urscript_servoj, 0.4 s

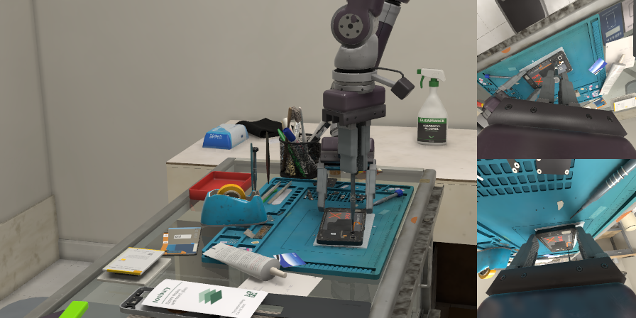R joints -20 43 57 61 76 37 -148, 402 74 25, -8 59 -80, -99 -14 0, 74. L joints 0 16 38 110 0 16 -34, 364 192 136, 0 0 -100, 55 84 0, 14. Torso joints 919. Base. Camera 121 1414 486, 33 -91 -26, -94 -33 -3
servoj([-0.3478, 0.7472, 0.9920, 1.0617, 1.3249, 0.6501, -2.5807]) # right
rq_move(53) # right
servoj([0.0070, 0.2752, 0.6689, 1.9118, -0.0028, 0.2814, -0.5848]) # left
rq_move(218) # left
set_torso([0.919])
set_base([0.000, 0.000, 0.0000])

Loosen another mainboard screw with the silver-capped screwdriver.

servoj([-0.3476, 0.7471, 0.9905, 1.0627, 1.3229, 0.6507, -2.5784]) # right
rq_move(71) # right
servoj([0.0092, 0.2804, 0.6715, 1.9065, 0.0084, 0.2801, 0.3280]) # left
rq_move(255) # left
